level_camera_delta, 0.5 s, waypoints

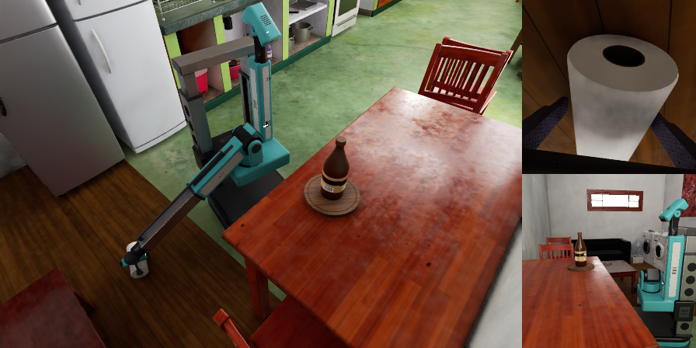R -855 1672 913, -28 86 42, -90 -9 -43, 128. Camera 1711, -4 72 70, 100 5 0

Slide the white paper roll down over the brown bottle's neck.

R500500500500500500462
